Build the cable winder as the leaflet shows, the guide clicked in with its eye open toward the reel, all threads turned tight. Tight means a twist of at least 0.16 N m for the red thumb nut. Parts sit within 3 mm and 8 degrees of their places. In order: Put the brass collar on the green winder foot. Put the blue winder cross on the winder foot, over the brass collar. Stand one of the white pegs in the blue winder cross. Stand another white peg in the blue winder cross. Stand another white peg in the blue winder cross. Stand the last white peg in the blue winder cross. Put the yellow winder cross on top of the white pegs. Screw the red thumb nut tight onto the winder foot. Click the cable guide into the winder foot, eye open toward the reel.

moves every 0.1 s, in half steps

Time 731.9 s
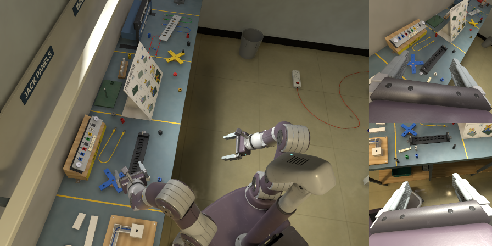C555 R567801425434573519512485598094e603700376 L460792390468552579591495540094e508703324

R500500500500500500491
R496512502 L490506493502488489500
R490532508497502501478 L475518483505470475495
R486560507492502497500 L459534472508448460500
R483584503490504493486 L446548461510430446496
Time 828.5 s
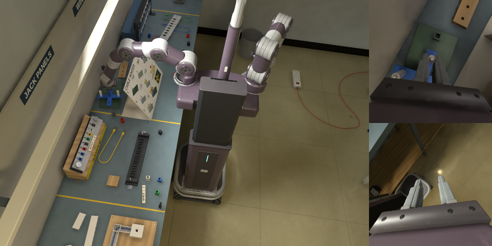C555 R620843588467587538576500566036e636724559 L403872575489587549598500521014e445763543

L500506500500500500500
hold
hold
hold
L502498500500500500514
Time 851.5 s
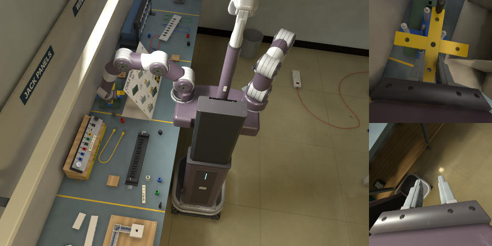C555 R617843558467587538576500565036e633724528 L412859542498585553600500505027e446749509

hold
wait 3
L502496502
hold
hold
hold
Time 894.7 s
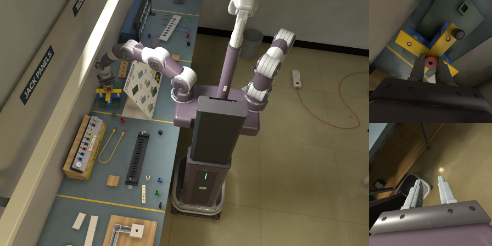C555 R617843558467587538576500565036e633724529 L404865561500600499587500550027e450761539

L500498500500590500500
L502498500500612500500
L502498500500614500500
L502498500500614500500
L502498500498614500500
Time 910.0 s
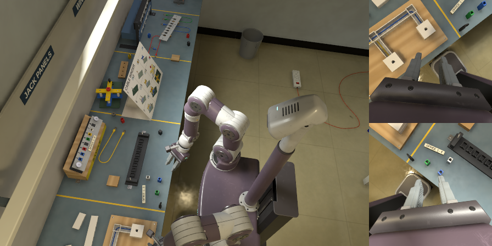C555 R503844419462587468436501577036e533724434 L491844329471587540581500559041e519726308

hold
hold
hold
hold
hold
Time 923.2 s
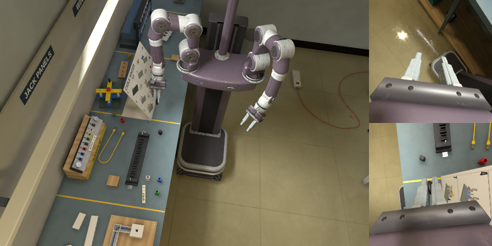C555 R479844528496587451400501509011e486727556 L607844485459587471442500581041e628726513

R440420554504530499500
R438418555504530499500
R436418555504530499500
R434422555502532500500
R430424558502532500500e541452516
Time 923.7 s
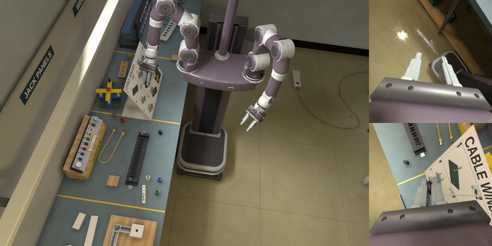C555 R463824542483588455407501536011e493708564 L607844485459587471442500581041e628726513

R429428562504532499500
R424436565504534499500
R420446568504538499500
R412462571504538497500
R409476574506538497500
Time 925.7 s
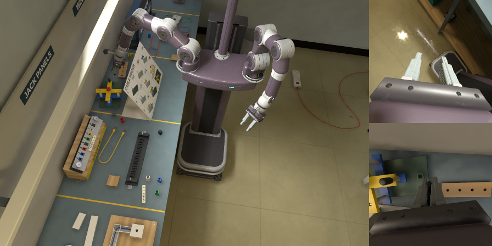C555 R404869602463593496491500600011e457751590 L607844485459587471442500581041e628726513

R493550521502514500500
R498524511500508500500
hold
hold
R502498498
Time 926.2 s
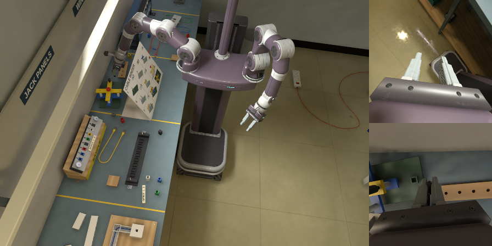C555 R403874605463593498496500600011e456758592 L607844485459587471442500581041e628726513

R501500496
R497502482
R492504465
R490504453
R488504451
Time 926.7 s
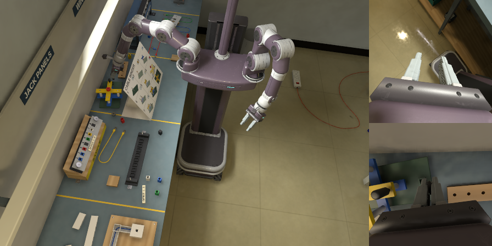C555 R402875597463593498496500600011e454759588 L607844485459587471442500581041e628726513

R491502459500498502500
R495502468
R497498484
hold
hold
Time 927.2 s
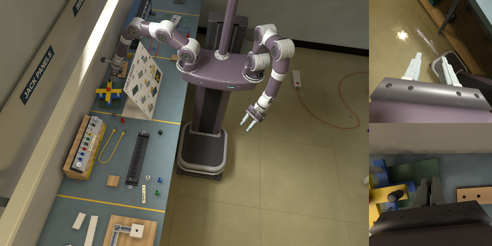C555 R400875592463593498495500600011e454760583 L607844485459587471442500581041e628726513

R502498500
hold
hold
R502498498
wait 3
R502502502
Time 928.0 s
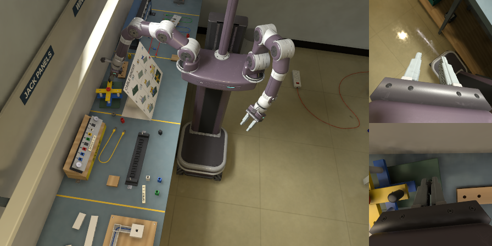C555 R400876592463593498495500600011e454760583 L607844485459587471442500581041e628726513

R502508502
R502514502
R502514502
R502512500
hold
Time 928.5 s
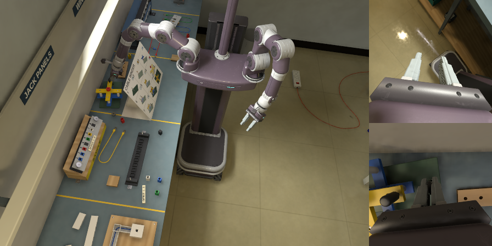C555 R400879592462593498495500600011e454763583 L607844485459587471442500581041e628726513

hold
hold
R504504499
R502510500
R502514500
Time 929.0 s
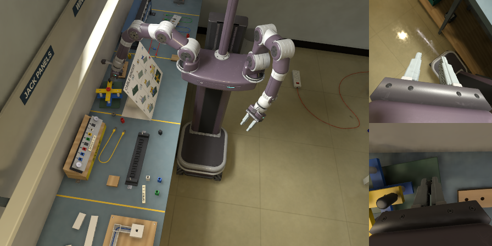C555 R400880592462593498495500600011e454764583 L607844485459587471442500581041e628726513

R504514499
R502516500
hold
hold
R504524497
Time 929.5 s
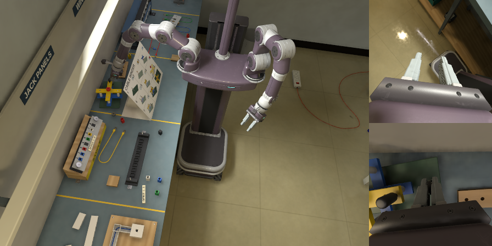C555 R400880593462592498495500600011e454765583 L608844485459587471442500581041e628726513

R504530497
R504530497
hold
hold
R502518498
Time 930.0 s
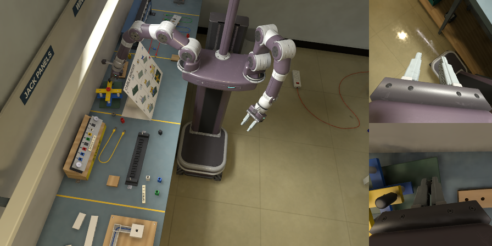C555 R400880592461592498495500600011e454765583 L608844485459587471442500581041e628726513

R504506499
R504498499
R504494499
R504492499
hold
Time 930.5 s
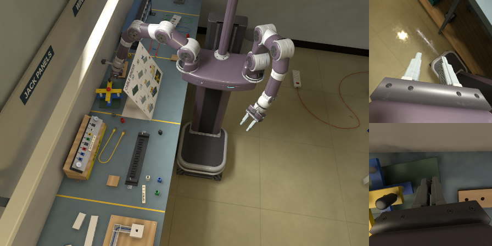C555 R400880592462593498495500600011e454764583 L607844485459587471442500581041e628726513

hold
R504498499
hold
hold
hold
R502498500
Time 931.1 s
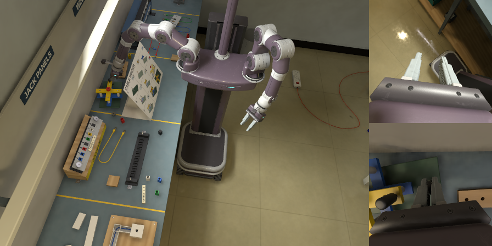C555 R400880592462593498495500600011e454764583 L607844485459587471442500581041e628726513

hold
hold
hold
R502498500500500500514
hold
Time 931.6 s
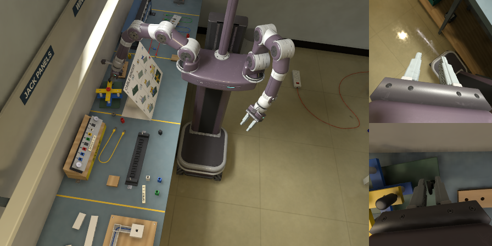C555 R400880593462593498495500600025e454764583 L607844485459587471442500581041e628726513

hold
R510482498
R520456499
R522430500500500502500
R522418498501498504500
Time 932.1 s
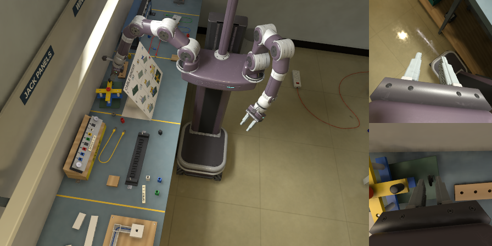C555 R403870593461592498495500600025e456757583 L607844485459587471442500581041e628726513

R516408497499492506500
R508398497499488508500
R503390495498486511500
R501388496498486511500
R507388495498486512500
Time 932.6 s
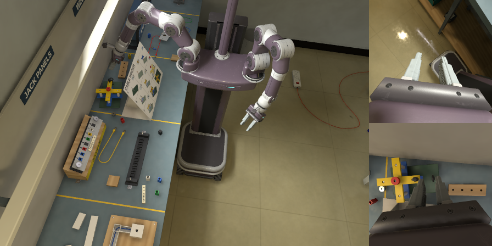C555 R404843592454588493485500599025e466735582 L607844485459587471442500581041e628726513

R519390493498486512500
R537396490497486507500
R555404489498488500500
R567416487501488494500
R575428486501488494500
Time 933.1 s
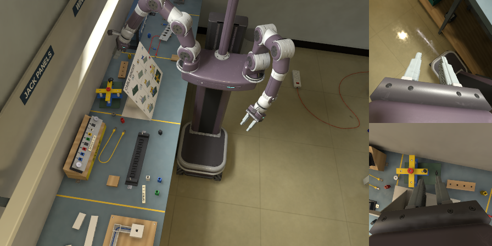C555 R415819590452587488474499597025e481715580 L607844485459587471442500581041e628726513

R567444487501490494500
R551460490
R532478495499496496500
hold
hold
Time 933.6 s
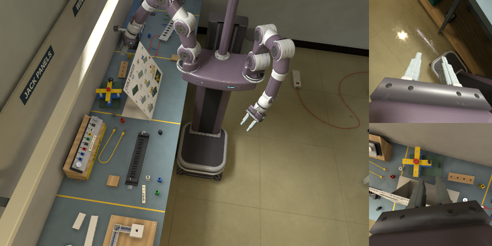C555 R425811589455588486470500595025e491707577 L607844485459587471442500581041e628726513

hold
R502498498
hold
hold
hold
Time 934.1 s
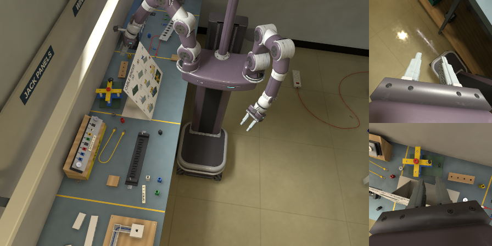C555 R425811588455588486470500595025e491707577 L607844485459587471442500581041e628726513

hold
hold
hold
hold
hold
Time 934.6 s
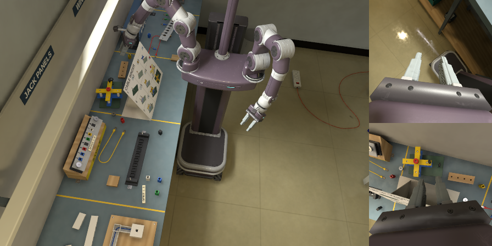C555 R424811588455588486470500595025e491707577 L607844485459587471442500581041e628726513

hold
hold
hold
hold
hold
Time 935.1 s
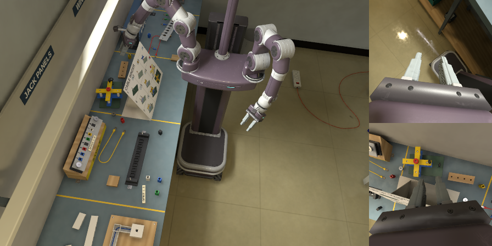C555 R424811588455588486470500595025e491707577 L607844485459587471442500581041e628726513

done
